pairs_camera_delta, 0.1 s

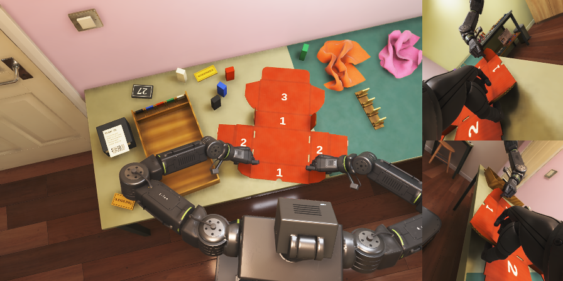R 395 117 1437, -18 27 94, -97 -20 -13, 23, tips 13 15 91, 13 64 91, 5 37 62, -8 34 56, -18 33 50. L 139 90 1457, 28 32 91, -96 1 29, 23, tips 13 -15 90, 13 -64 91, 5 -37 62, -8 -34 55, -18 -33 50. Base. Camera 1448, -5 -31 -95

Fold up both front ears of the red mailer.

R: position x=-35 y=-10 z=-17 rotation rx=+0.1 ry=-1.4 rz=+0.5 grip=-1 thumb thumb_x=+0 thumb_y=+0 thumb_z=+0 index index_x=+0 index_y=+0 index_z=+0 middle middle_x=+0 middle_y=+0 middle_z=+0 ring ring_x=+0 ring_y=+0 ring_z=+0 little little_x=+0 little_y=+0 little_z=+0 | L: position x=+33 y=-2 z=-22 rotation rx=-0.2 ry=+1.4 rz=-0.5 grip=-1 thumb thumb_x=+0 thumb_y=-1 thumb_z=+0 index index_x=+0 index_y=+0 index_z=+0 middle middle_x=+0 middle_y=+0 middle_z=+0 ring ring_x=+0 ring_y=+0 ring_z=+0 little little_x=+0 little_y=+0 little_z=+0 | base forward=+0 left=+0 turn_left=+0.0
